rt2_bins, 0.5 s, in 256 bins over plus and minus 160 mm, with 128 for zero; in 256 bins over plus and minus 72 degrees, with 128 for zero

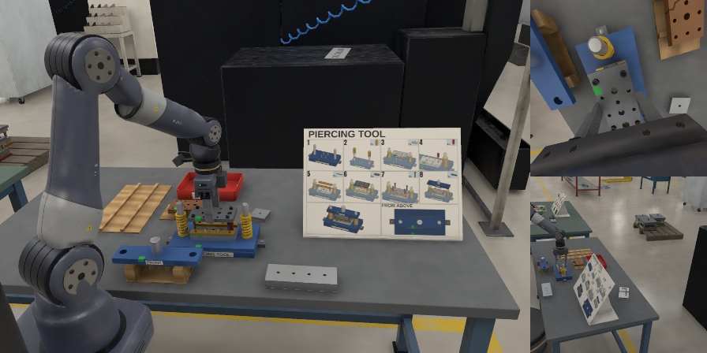R 415 -184 103, 0 0 -100, 100 2 0, 60. Base. Camera -494 -471 650, 89 14 -43, 13 -99 -4

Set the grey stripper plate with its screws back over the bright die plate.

0 129 128 110 128 127 127 139 128 128 128
